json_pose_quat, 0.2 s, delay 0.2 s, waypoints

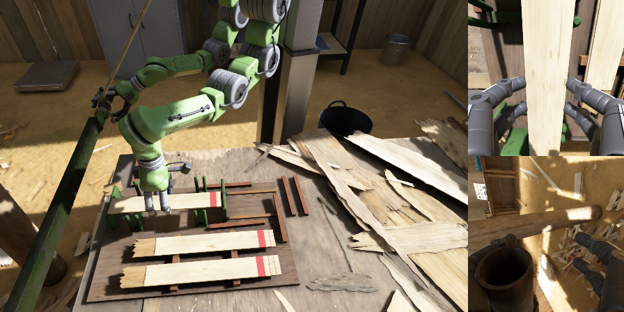R 611 -15 818, 87 4 -50, -50 -2 -87, 72, tips 18 -44 147, 18 44 146, -18 44 146, -18 -44 147. L 459 483 815, 1 0 -100, 23 97 0, 46, tips 18 31 146, 18 -31 147, -18 -31 146, -18 31 147. Base. Camera 413 994 1438, -21 -69 -69, -95 30 0
{"right": {"position": [0.611, -0.015, 0.818], "rotation": [0.364, -0.623, 0.600, -0.345], "gripper": 0.072, "thumb": [0.018, -0.044, 0.147], "index": [0.018, 0.044, 0.146], "middle": [-0.018, 0.044, 0.146], "ring": [-0.018, -0.044, 0.147]}, "left": {"position": [0.459, 0.483, 0.815], "rotation": [0.006, 0.114, 0.993, 0.001], "gripper": 0.046, "thumb": [0.018, 0.031, 0.146], "index": [0.018, -0.031, 0.147], "middle": [-0.018, -0.031, 0.146], "ring": [-0.018, 0.031, 0.147]}, "base": [0.000, 0.000, 0.000]}

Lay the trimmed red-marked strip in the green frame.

{"right": {"position": [0.611, -0.015, 0.813], "rotation": [0.356, -0.624, 0.602, -0.348], "index": [0.018, 0.045, 0.147], "middle": [-0.018, 0.045, 0.147], "ring": [-0.018, -0.042, 0.147]}, "left": {"position": [0.459, 0.484, 0.794], "gripper": 0.030, "thumb": [0.018, 0.023, 0.145], "index": [0.018, -0.020, 0.145], "middle": [-0.018, -0.020, 0.145], "ring": [-0.018, 0.020, 0.145]}, "base": [-0.001, 0.000, 0.001]}
